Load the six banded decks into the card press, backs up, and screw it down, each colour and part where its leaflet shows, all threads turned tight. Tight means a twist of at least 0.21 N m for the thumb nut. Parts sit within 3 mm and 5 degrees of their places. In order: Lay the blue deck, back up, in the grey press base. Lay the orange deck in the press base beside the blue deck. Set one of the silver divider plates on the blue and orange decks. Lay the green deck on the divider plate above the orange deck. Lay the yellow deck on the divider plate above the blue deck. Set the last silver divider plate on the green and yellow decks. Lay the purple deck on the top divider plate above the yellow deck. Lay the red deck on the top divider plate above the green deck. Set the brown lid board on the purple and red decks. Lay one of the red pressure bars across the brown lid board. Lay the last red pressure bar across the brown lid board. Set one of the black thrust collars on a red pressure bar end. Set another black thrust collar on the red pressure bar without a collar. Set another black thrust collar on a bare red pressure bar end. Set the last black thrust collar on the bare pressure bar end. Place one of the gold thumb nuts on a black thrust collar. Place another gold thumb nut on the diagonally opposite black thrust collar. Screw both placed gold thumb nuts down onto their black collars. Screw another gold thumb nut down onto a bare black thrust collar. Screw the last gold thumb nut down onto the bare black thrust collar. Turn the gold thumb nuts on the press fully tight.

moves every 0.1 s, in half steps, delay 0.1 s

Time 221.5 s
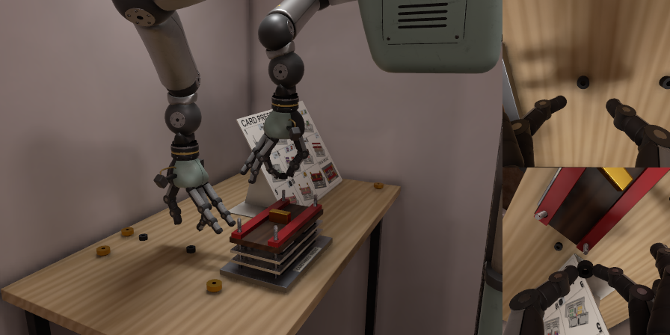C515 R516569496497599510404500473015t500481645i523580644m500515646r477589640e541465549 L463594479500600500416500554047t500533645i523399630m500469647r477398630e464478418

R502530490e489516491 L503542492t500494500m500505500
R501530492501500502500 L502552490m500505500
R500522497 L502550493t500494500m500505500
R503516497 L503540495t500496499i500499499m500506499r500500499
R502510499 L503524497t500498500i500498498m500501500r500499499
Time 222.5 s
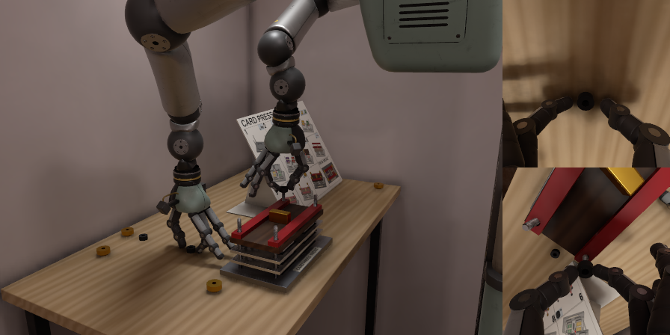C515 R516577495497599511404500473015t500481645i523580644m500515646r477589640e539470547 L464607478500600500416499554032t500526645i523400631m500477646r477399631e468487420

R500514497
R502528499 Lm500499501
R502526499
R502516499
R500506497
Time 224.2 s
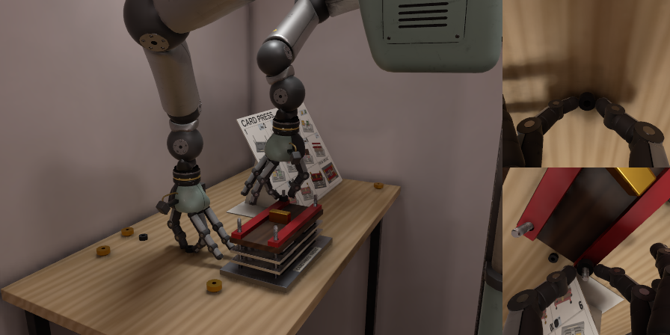C515 R516579495497599511404500473023t500478645i523580643m500518646r477588641e540471547 L464607478499600500416499554018t500520645i523400632m500484647r477400631e467487420

R500434497r500509493e494438502 L503492495t500495498i500498499m500506497r500499499
R500444497i500510493r500509493e486430493 L505468496t500494497i500502502m500509496r500503502
R502458496i500508493m500501500r500506495 L505438496i500505504r500506505
R503478497i500507494 L508414491500498500500i500506505m500509497r500506505e473440481
R502492499r500502498 L515398487i500506505r500504503e472428479
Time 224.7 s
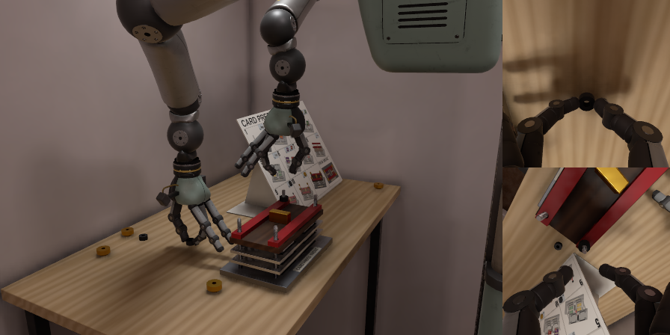C515 R516565495497599511404500473030t500475645i523600631m500523646r477601631e539458547 L465595477499600500415499553015t500518645i523404635m500485646r477406637e463479417

Ri500502499r500502498 L524396482500498500500i500506504r500503502
Ri500501499 L536402474499496498500
Rr500503497 L554422459
L571444447500498500500i500505503r500503502
L580466439500498500500i500506503
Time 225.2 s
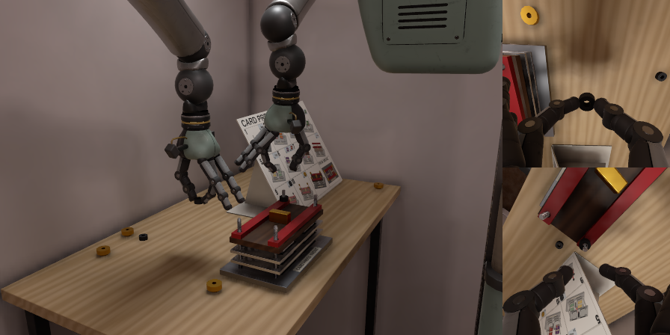C515 R516565495497599510404500473031t500475645i523602629m500523646r477600631e539459547 L477572469499600501414499551015t500518645i523410639m500485646r477409639e456464407

L586480437499498498500
L589492434497496500500i500505503r500502501e498502494
L590498436i500505502e500508500
L588500437500498500500e501514502
L583500440500498500500r500502501e502512509
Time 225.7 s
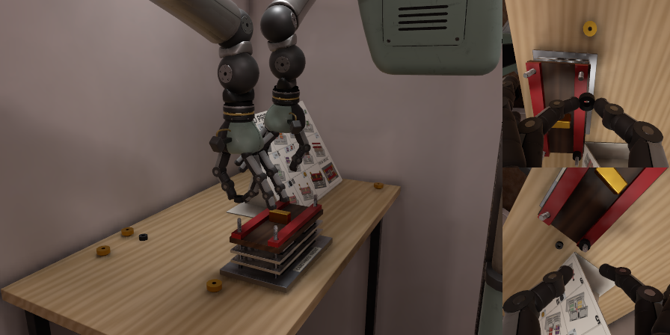C515 R516565495497599510404500473031t500475645i523602629m500523646r477600631e539458547 L501569452499600501413499549015t500518645i523419644m500485646r477413641e455465404

L568502450499498498500e505508515
L548500464r500503501e507498518
L526498481e505492512
Lr500503501
Lr500504502
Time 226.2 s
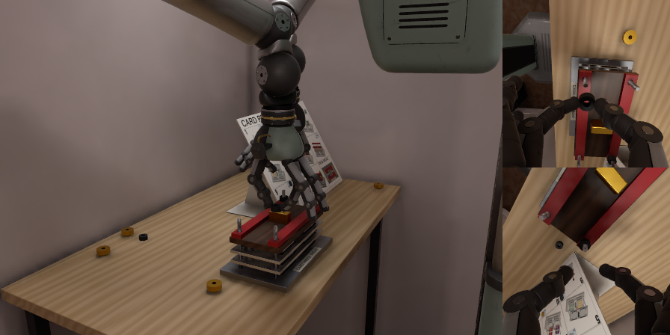C515 R516565495497599511404500473031t500475645i523602629m500523646r477600631e539458547 L512570444500600500412500548015t500518645i523420644m500485646r477416642e457465408

hold
L502498499
hold
L503498500
hold
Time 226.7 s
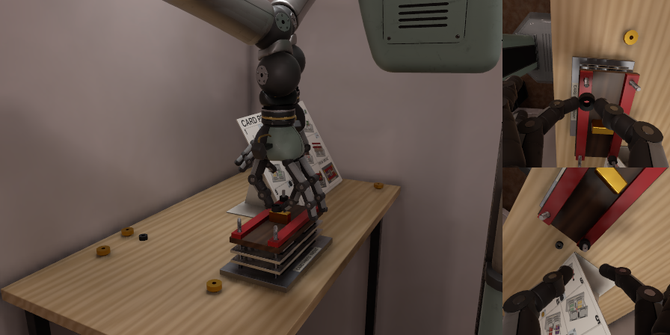C515 R516565495497599511404500473031t500475645i523602629m500523646r477600631e539459547 L512570444500600500412500548015t500518645i523420644m500485646r477420644e457465408

hold
L502500499
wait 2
L498514491498500501500
L497530487497500500500
L498530489
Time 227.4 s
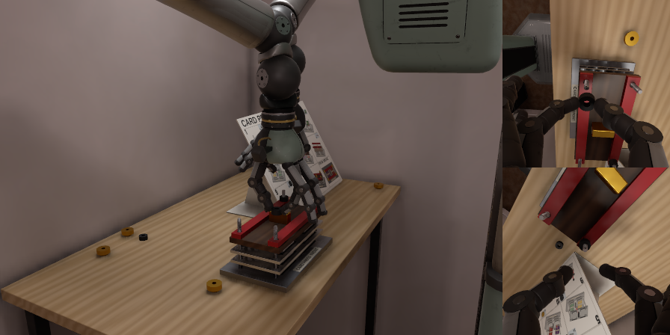C515 R516565495497599511404500473031t500475645i523602629m500523646r477600631e539459547 L512573443500600499412501548015t500518645i523420644m500485646r477420644e457468408

L499524493
L500516497500500500500
L502512499
hold
hold
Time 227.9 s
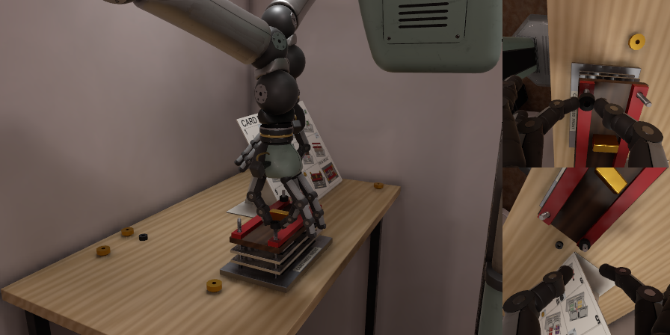C515 R516565495497599511404500473031t500475645i523602629m500523646r477600631e539459547 L511578442500600498412501548015t500518645i523420644m500485646r477420644e457471407

hold
L502514499
L502530499
L500528497
L500516497
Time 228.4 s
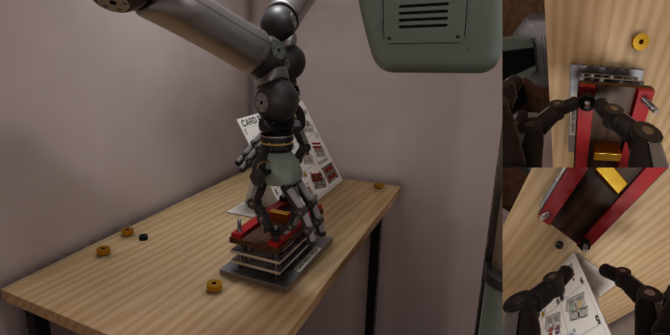C515 R516565495497599511404500473031t500475645i523602629m500523646r477600631e539459547 L511582442500600498412501548015t500518645i523420644m500485646r477420644e458475407

L502508499
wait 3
Lt500497499m500505498
Lt500500499m500501500
Lt500501500m500499500
Lt500501500
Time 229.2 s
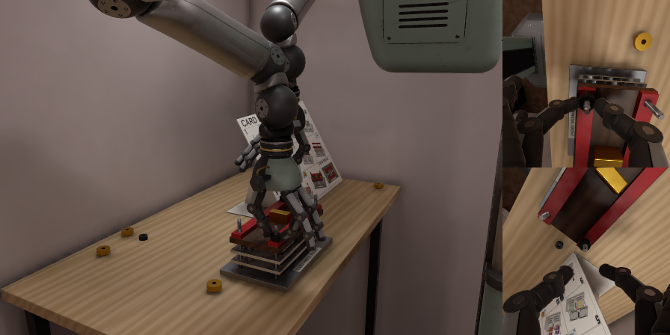C515 R516565495497599511404500473031t500475645i523602629m500523646r477600631e539459547 L511583442500600498412501548017t500519644i523420644m500484646r477420644e458476407

L503496497t500501500m500499500
L503492497t500501500m500499500
L502476499t500505500i500499499m500495500r500499499
L500458497t500506500i500489494m500494500r500488493
L500442497t500504500i500484491r500486492
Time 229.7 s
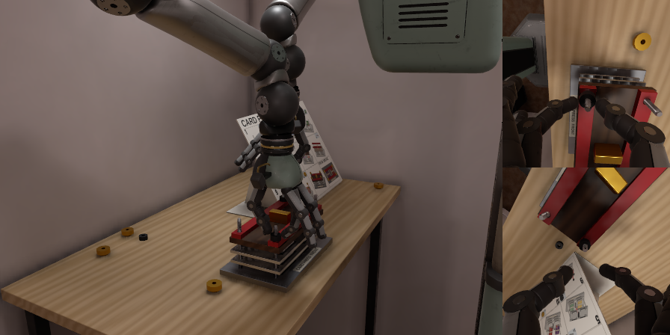C515 R516565495497599511404500473031t500475645i523602629m500523646r477600631e539459547 L511578442500600498412501548025t500523645i523418643m500480646r477418643e457472407

L502434499r500486492
L502444499t500501500i500490493m500498500r500489492
L502460499i500491493r500491493e497462500
L500480497r500493494e500478500
hold
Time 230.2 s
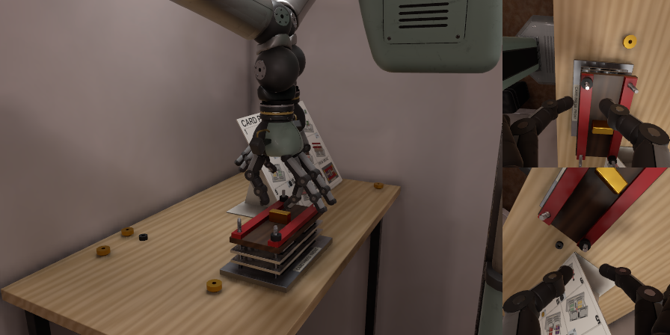C515 R516566495497599511404500473031t500475645i523602629m500523646r477600631e539459547 L511566442500600498412501548030t500525645i523400631m500477646r477400631e456462407

hold
Li500499499
hold
hold
B500497500
B500487500
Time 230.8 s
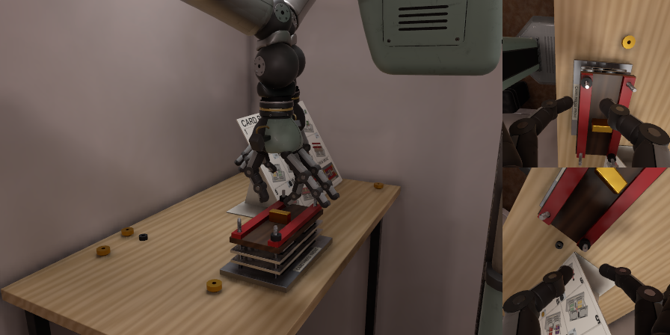C515 R516565495497599511404500473031t500475645i523602629m500523646r477600631e539459548 L511566442501600498412501548031t500525645i523398629m500477646r477398629e457462407

B500473500
L507498508498500501500 B499460500
B499451500
B499446499
B499445499
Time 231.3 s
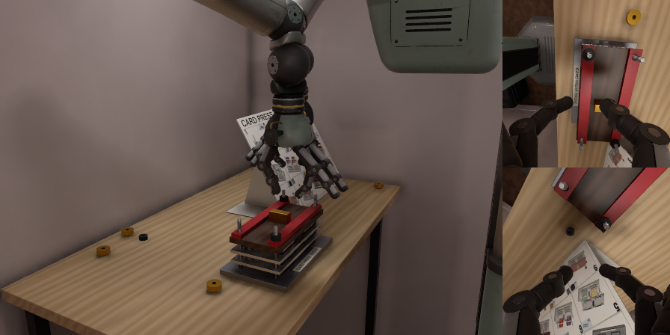C515 R526565512497599511404500473031t500475645i523602629m500523646r477600631e551459567 L521566459500600498412501548031t500525645i523398629m500477646r477398629e468462428

B499448500
B500455501
B500466500
B500478499
hold
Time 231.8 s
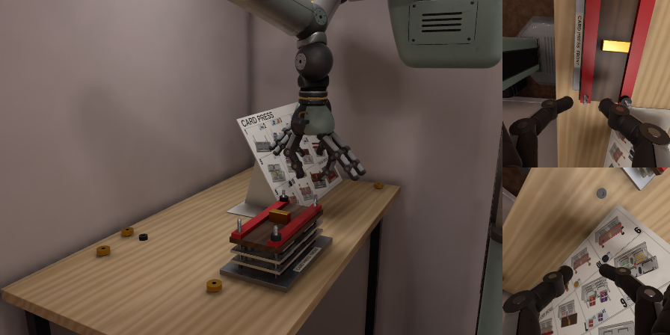C515 R538566534497599510404499473031t500475645i523602629m500523646r477600631e560459586 L533566481500600498412501548031t500525645i523398629m500477646r477398629e478462446

hold
hold
hold
hold
hold
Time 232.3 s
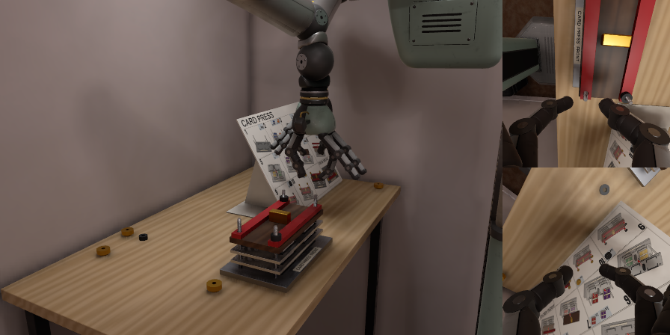C515 R537565533497599511404500473031t500475645i523602629m500523646r477600631e561459586 L532566481500600498412501548031t500525645i523398629m500477646r477398629e478462446

hold
hold
hold
hold
hold
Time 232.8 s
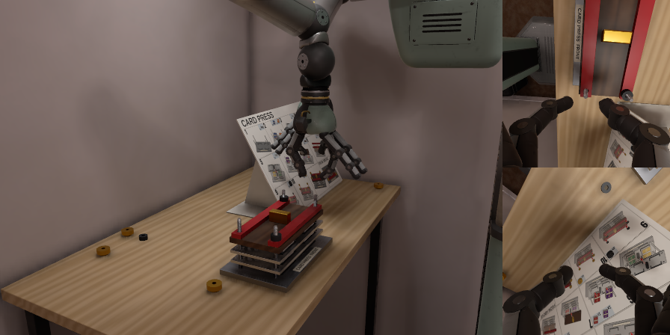C515 R538565534497599511404500473031t500475645i523602629m500523646r477600631e561459587 L533566481500600498412501548031t500525645i523398629m500477646r477398629e478462447

R502498499 L502498499
Re504502502 Le499502496
R502496499
Re505508503 L502496499e498506494
Re505510503 L502496499e499506493
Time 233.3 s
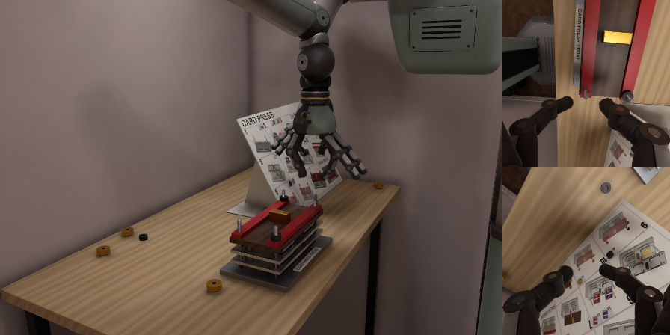C515 R537565534496599510404499473031t500475645i523602629m500523646r477600631e561459587 L533566482500600498412501548031t500525645i523398629m500477646r477398629e478463446

Re507514502 Le499510493
R502498499e510512502 Le499508493
Re510512502 Le499508490
Re508512501 Le499510490
Re508510501 Le501510492
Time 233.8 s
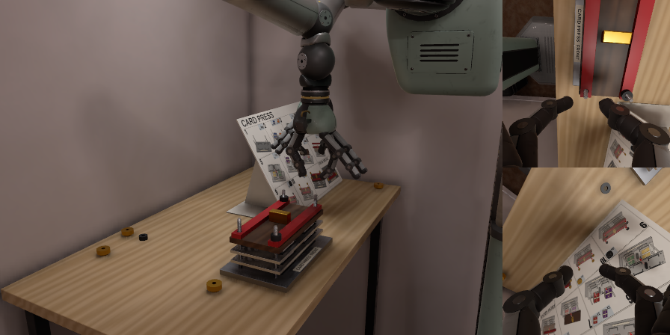C515 R538565534497599510404500473031t500475645i523602629m500523646r477600631e564463587 L533566482500600498412501548031t500525645i523398629m500477646r477398629e478465444

R502500499e506510500 L502500496e501508492
Re506510500 Le500508494
Re504508499 L502500499e500506494
hold
L502500499
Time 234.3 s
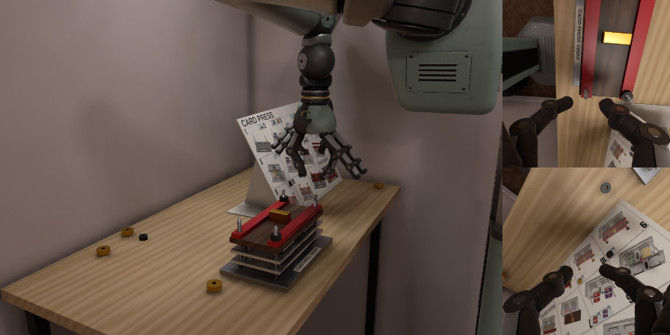C515 R538565534497599510404500473031t500475645i523602629m500523646r477600631e565465588 L533566481500600498412501548031t500525645i523398629m500477646r477398629e478467443

hold
hold
hold
R501508492501472502500e491482487 L474508501500494500500e500484482
R500516484503444500500e486482483 L447516506500488500500e493480464
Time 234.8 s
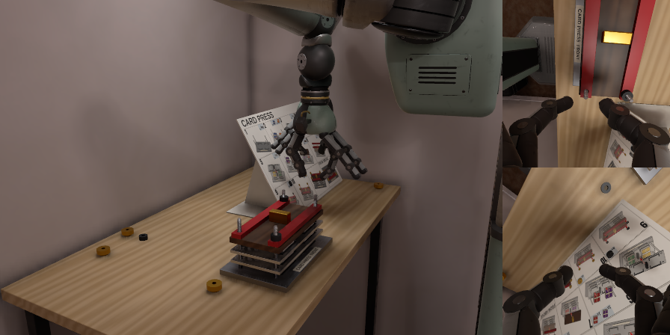C515 R538566534495599510406499465031t500475645i523602629m500523646r477600631e565463586 L530567482500600498412501547031t500525645i523398629m500477646r477398629e478465442

R497518481503434500500e487502490 L424520510501484502500e484500451
R497520481502432499500e489512496 L408524510501482502500e481516445
R497520481502434499500 L404526511500480500500e483520449
R498518483501434502500 L404526514500480500500e487518461
R500518482501432502500 L404526514501480502500e490518467
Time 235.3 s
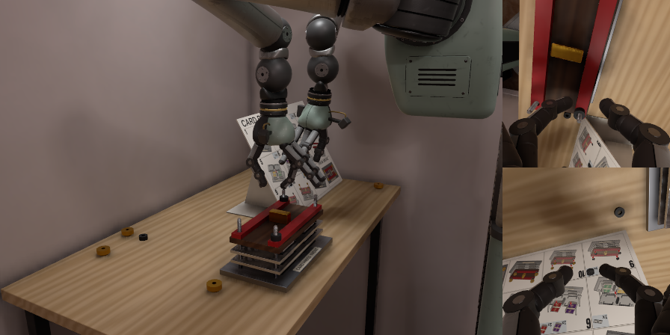C515 R536572529489599507451501413031t500475645i523602629m500523646r477600631e561465584 L503575485501600498404501529031t500525645i523398629m500477646r477398629e474468429

R500518484503432500500 L403528513501478502500e493520477
R498518483503432497500e497530505 L401528514503478500500e496520483
R497518481503434497500e497530505 L404526514503480500500
R498520483503434500500e497522503 L404526514501480502500e496530495
R497518484503434500500e496514498 L402526515501480502500
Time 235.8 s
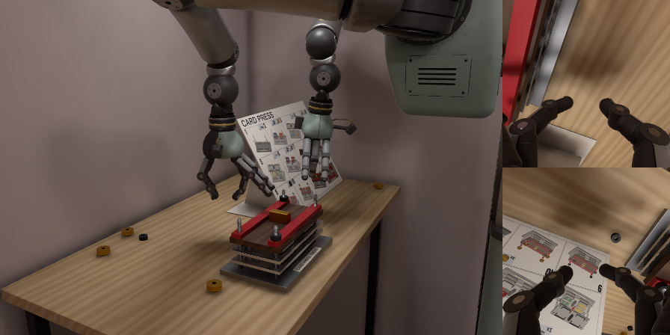C515 R535578524487599502514504401031t500475645i523602629m500523646r477600631e560471585 L475583489501600499400501509031t500525645i523398629m500477646r477398629e473474425

R498518483503434497500e493512495 L404526514501480502500
R498518483503432497500e492512494 L404526514503480503500
R498518483503434497500 L407526514501480502500
R497518484503434497500 L405526516501480502500
R498518483503434497500 L407526514501480502500
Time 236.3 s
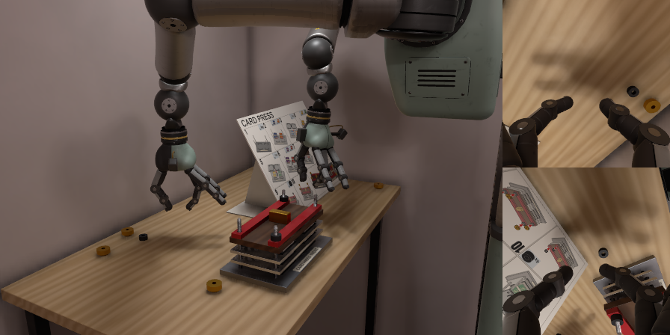C515 R534583520489599498571506429031t500475645i523602629m500523646r477600631e557474583 L447591493501600499401501490031t500525645i523398629m500477646r477398629e474482432

R498518483503434497500 L410524515501480502500
R498518483503434497500e481502484 L427518510501484502500
R497518484505434496500 L450512506500488503500
R497518484505432496500 L473506502
R498520483505434496500
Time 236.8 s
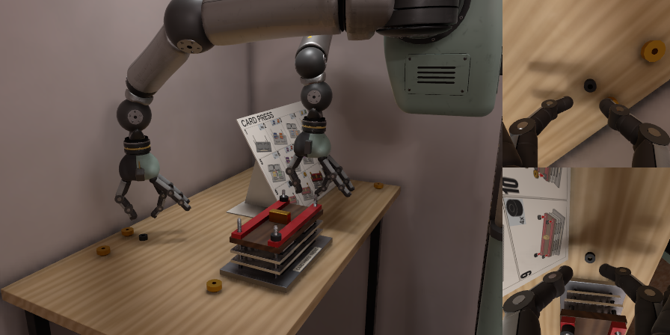C515 R533589515495600497599505486031t500475645i523602629m500523646r477600631e551475578 L432595495501600499402500479031t500525645i523398629m500477646r477398629e478489445

R498518483505434496500
R497518481505434496500 L503496497501500502500
R497518481505434496500e470500462
R498516483505440496500e473494465
R498508491503462497500
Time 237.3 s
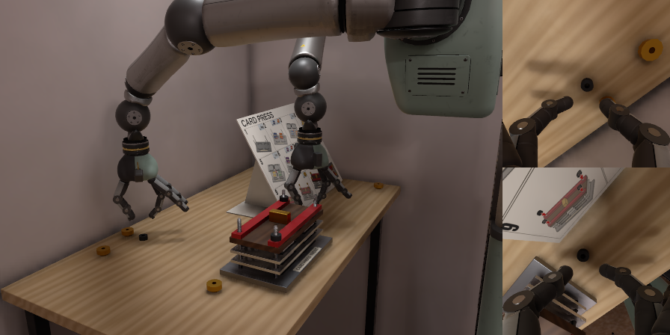C515 R532594511500600499591501540031t500475645i523602629m500523646r477600631e544476568 L432595495500600500402500479031t500525645i523398629m500477646r477398629e477489444

L503498500
R503500500
hold
hold
hold
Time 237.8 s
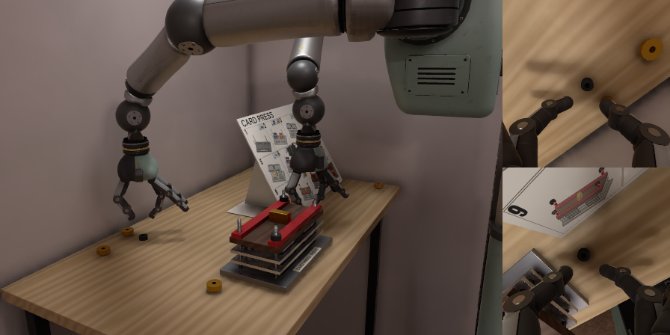C515 R532594511500600500589500546031t500475645i523602629m500523646r477600631e543476567 L432595495500600500402500479031t500525645i523398629m500477646r477398629e477489445

R502518496 L502518496
R499538493 L502538496
R499546493 L502546496
R499544496 L502544496
R502536499 L502534496
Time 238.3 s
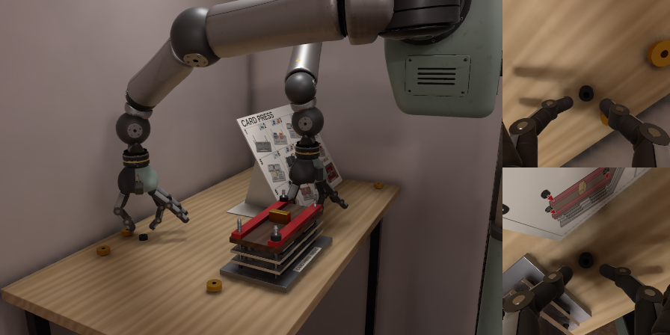C515 R532604510500600500589500546031t500475645i523602629m500523646r477600631e541484565 L432605494500600500402500479031t500525645i523398629m500477646r477398629e479496448

R502522499 L503520497
R502510499 L504508499
hold
hold
R504500502t500503500m500497500r500502498 Lt500497500m500503500
R503500503t500504500m500496500 L503500497t500496500m500504500
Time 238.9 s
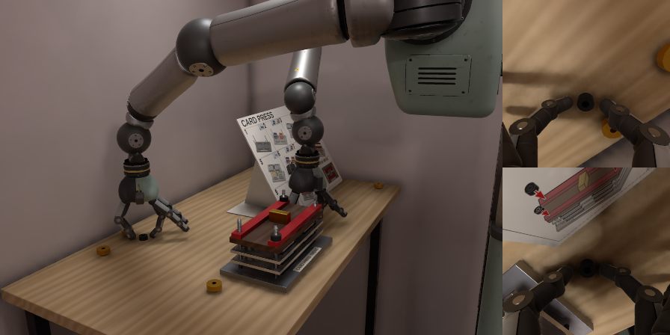C515 R531606510500600500589500546030t500475645i523602629m500523646r477600631e541486565 L432608494500600500402500479031t500525645i523398629m500477646r477398629e480499449

Rm500496500
Rt500505500m500496500 Lt500496500m500504500
Rm500496500 Lt500496500m500504500
Rt500505500m500496500 Lt500496500m500504500
Rt500505500m500496500 Lt500496500m500504500
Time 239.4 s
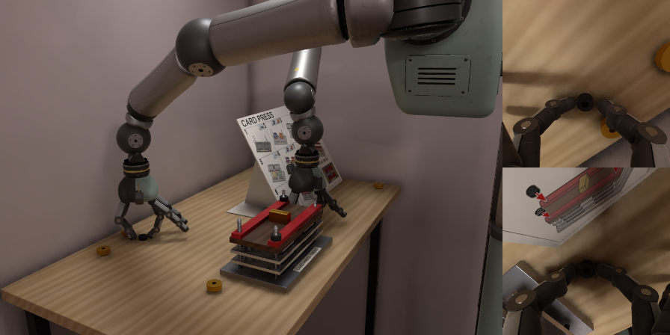C515 R531606510500600500589500546020t500479645i523602629m500517646r477599632e541486565 L432608494499600500402499479021t500521645i523398629m500483646r477398629e480498449

R504500502t500505500m500496500 Lt500495500m500504500
R504496502t500501500m500499500 L507498499m500504500
R504492502t500503499i500500501m500495498r500502498 L507490499t500499500m500501500
R503472500500502500500t500505498i500497503m500491496r500499501 L507468496500502500500t500497499i500502502m500506498r500502502
R503450497500508500500i500494505r500496504 L509442492500506500500t500495498i500506505m500509496r500506505
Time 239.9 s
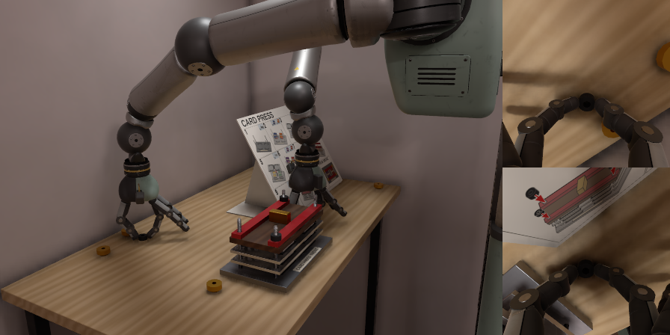C515 R532605510500600500589500545016t500481645i523603629m500516646r477599632e542484566 L432606494500600500402500479017t500519645i523398629m500484647r477398629e479496447

R503436492500518500500t500506498i500494505m500491497r500494504 L527422482500514500500
R502430487500528500500i500494505r500494504e504450502 L542412472500520500500t500494498i500506505m500509497r500506505
R503428485502532499500i500494505r500493505e503452497 L551410464500524500500i500506505r500506505e478424429
R504430480502532499500t500506498i500493505r500493504e502458496 L558418460499524498500i500507505r500507505e489430433
R503430476500534500500i500493505r500493504 L567426455499524498500t500494498i500507505r500507505
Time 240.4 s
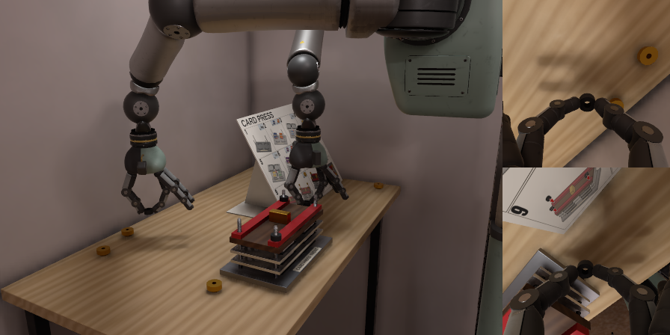C515 R532587507500600500597500525015t500482645i523594636m500515646r477591638e543471566 L441585488499600500400499496015t500519645i523405636m500486646r477405636e473476427

R505436469500532500500i500493504r500495503 L573440453500524497500i500506504r500504503
R505444456500532500500i500494504r500494503 L579452448499524498500i500506504r500504503
R506454445502532499500 L584466444499524498500
R506468437502532499500i500495503 L585478443499524498500r500500499e506480442
R505478432501532502500i500498501r500498501 L588486443499524498500e507484444
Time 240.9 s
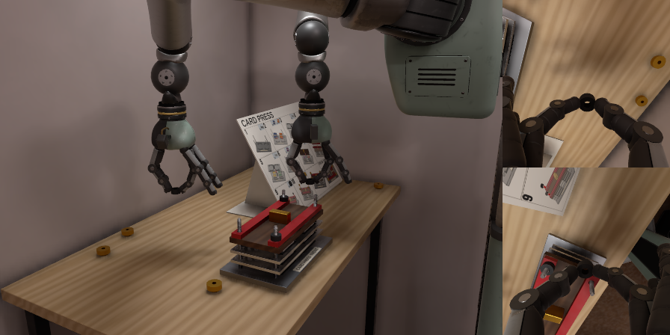C515 R533572495500600500600500494015t500482645i523586642m500515646r477582643e539464557 L462571475499600500402499519015t500519645i523414642m500486646r477412641e474467406

R506488442500526500500 L588494443499524498500e507496447
R506496458500520500500i500499500 L589498444499524498500e508498454
R505498478 L589500444499524498500e509496458
R505498493498502501500 L585500448499522498500
Ri500497501 L570500458500518500500
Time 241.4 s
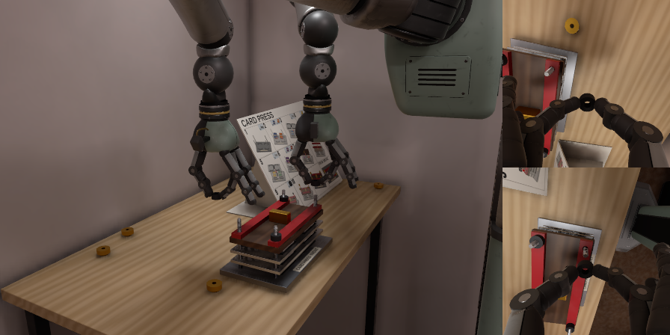C515 R534569483500600500597500475015t500482645i523582643m500515646r477580644e535465549 L488570458500600500409500542015t500519645i523415642m500486646r477415642e476465393

L550498470500514500500
R501500502 L527498482499508498500
hold
hold
hold
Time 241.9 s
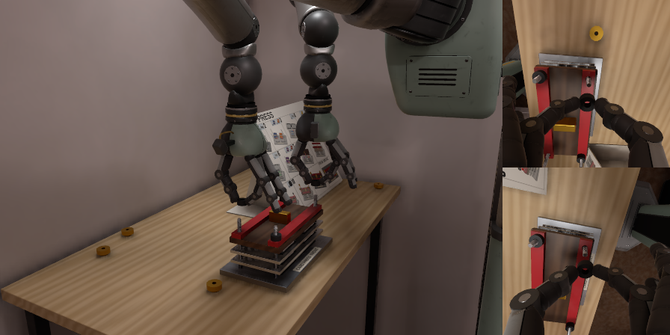C515 R534570484500600500597500476015t500482645i523580644m500515646r477580644e535465549 L495570453500600500412500548015t500519645i523415642m500486646r477415642e477466390

L504498502
hold
R504498502
hold
R503498503
hold
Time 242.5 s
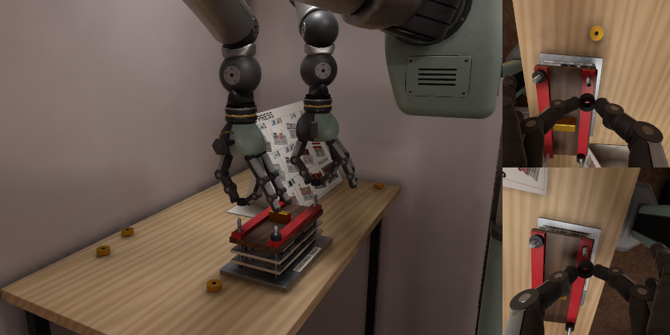C515 R534569484500600500597500476015t500482645i523580644m500515646r477580644e535465549 L495570453500600500412500548015t500519645i523415642m500486646r477415642e477466390

hold
hold
R505516503 L496514493498500501500
R505530506 L492528488496500501500
R504530505500500497500 L494530490
R503522503 L497524497497500500500
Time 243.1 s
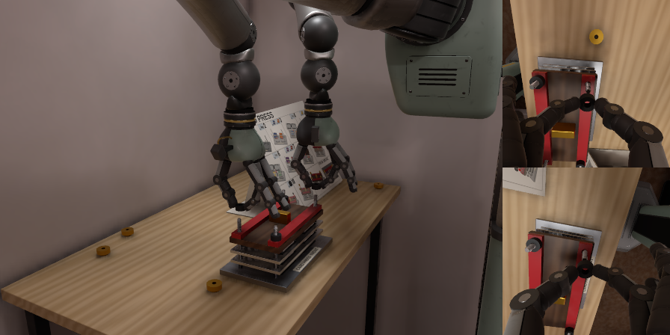C515 R534574485500600500597500476015t500482645i523580644m500515646r477580644e534469549 L493574452500600498412501548015t500519645i523415642m500486646r477415642e476469390

R503514500 L502516499
R503510500 L503510500
hold
hold
hold
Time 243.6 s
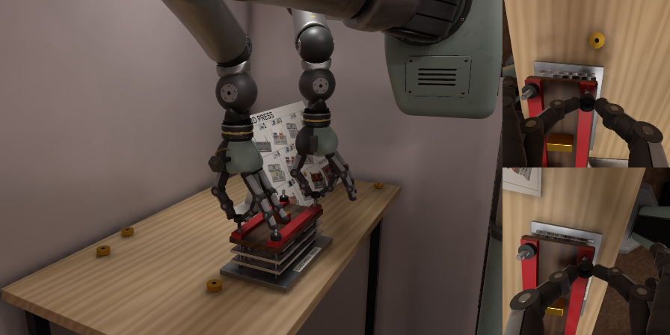C515 R534577485501600500597499476015t500482645i523580644m500515646r477580644e534471549 L493578451500600497412501548015t500519645i523415642m500486646r477415642e476471391

hold
hold
L504498502
hold
hold
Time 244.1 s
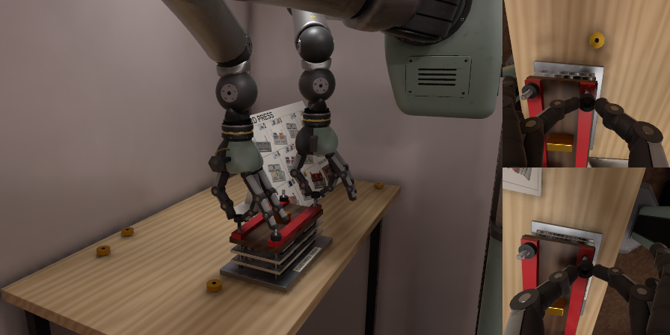C515 R534577485501600500597499476015t500482645i523580644m500515646r477580644e534471549 L493578451500600497412501548015t500519645i523415642m500486646r477415642e476471391

hold
R503516500 L503514503
R503530500 L503530503
R503528500t500507498m500493498 L503528500
R504516502 L500516500
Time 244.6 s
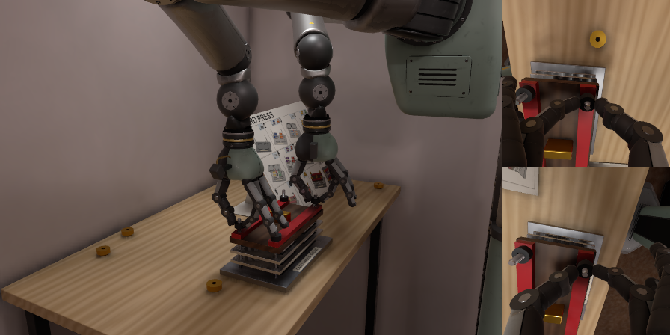C515 R534582485501600500597499476015t500482645i523580644m500515646r477580644e533474548 L493583452500600497412501548015t500519645i523415642m500486646r477415642e475474393

R503506500 L503506500
hold
R504500502
hold
R503500500t500504498m500493498 Lt500495498m500506498r500496498
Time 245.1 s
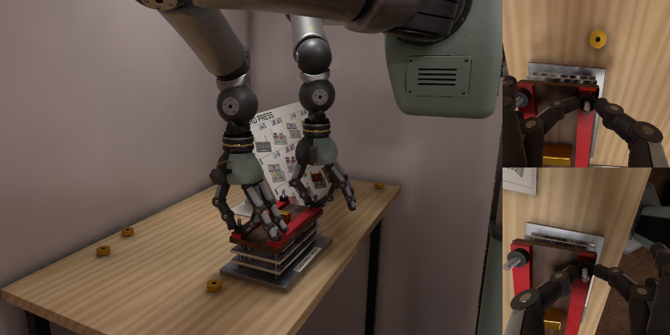C515 R534583485501600500597499476015t500482645i523580644m500515646r477580644e533475548 L493584452500600497412501548015t500518645i523415642m500486646r477415642e475474393

Rt500501499m500498499 L503500500t500498499m500502499r500499499
R503502500t500499500m500501500 Lt500501500m500499500r500501500
Lr500501501
R503498500t500499500m500501500 Lt500501500m500499500r500503502
R503496500t500499500m500501500 L503496500t500501500m500499500
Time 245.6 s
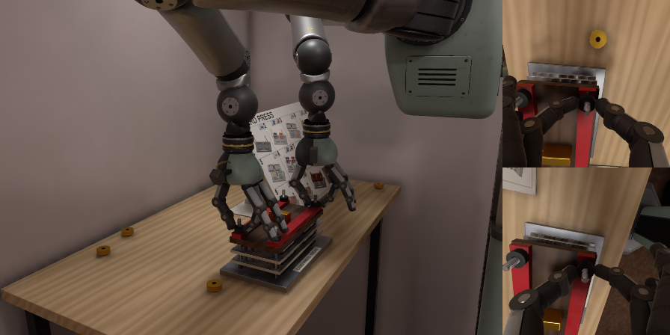C515 R534583485501600500597499476018t500481645i523580644m500517647r477580644e533475548 L493584451500600497412501548018t500520645i523415642m500484646r477415643e475474393

R503490500t500497500m500503500 L503490500t500504500i500498499m500496500r500499500e501490504
R503470500t500493500i500508496m500506500r500507496e505474503 L503468500t500507500i500493495m500492500r500491494e503476497
R502450506t500495500i500515491m500506500r500514492e509458508 L498448501500498500500t500510500i500490493m500490500r500487491
R499438527i500516490r500514492 L472448501501488502500i500488491m500491500r500491493
R495436552i500515490r500513491 L443462504503478503500t500505500i500489492r500488491
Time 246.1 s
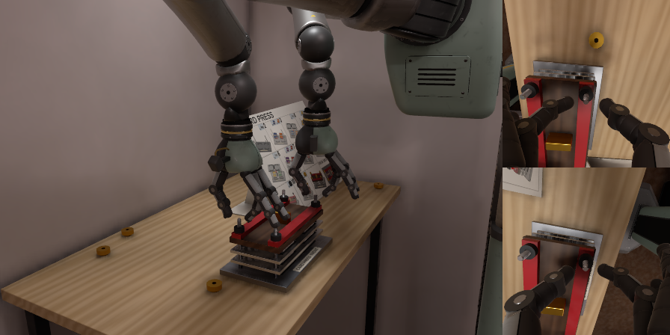C515 R534573487501600500597499476029t500475645i523591637m500523647r477592638e536467552 L490575451500600498410501544035t500528645i523406636m500475647r477407637e476468390

R492444573i500510493r500510492 L421486507504472502500i500492494
R491452584i500506495 L408504510503470500500i500495496r500492493
R491460587r500505496 L407510511503470500500r500494494
R489462589i500501499 L408508516504470502500r500496496e495506515
R491464587501500502500i500504496 L411504519505470503500e492504525
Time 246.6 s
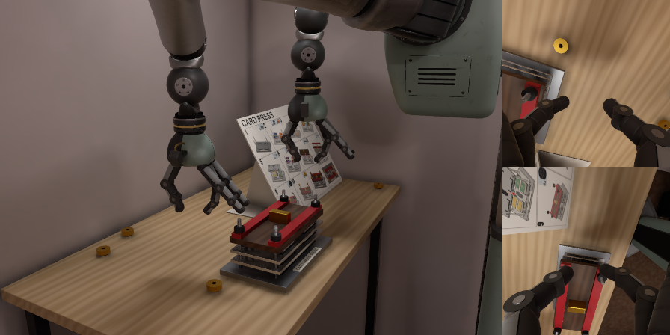C515 R530559512501600500597499476030t500475645i523599632m500523647r477603629e551457572 L463575455499600501401499515040t500530645i523398630m500472647r477402633e477470388

R491464587i500504496 L412500523505470503500e491506532
R491466587 L413504528504470502500e488508542
R492468583i500502498 L414508532504470502500
R492474567 L415518533504468502500
R495482546i500502498 L418526536505470503500
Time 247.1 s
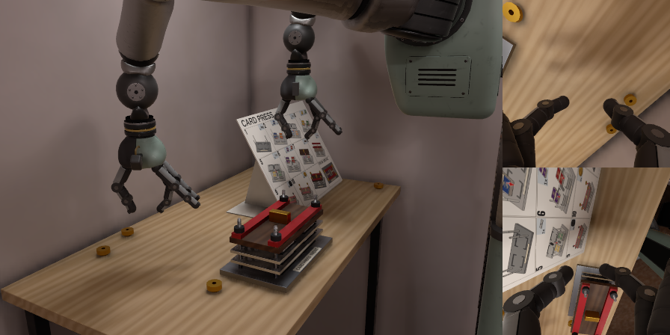C515 R527551533500600500597500476030t500475645i523599633m500523647r477602629e569453586 L438579463498600505401498485040t500530645i523398630m500472647r477402633e474473399

R500490524500500500500 L422536538505470503500
L428542536506470500500
R502498499i500502498 L432548537506470500500
L436548536506472500500
L452538530504478502500r500496496
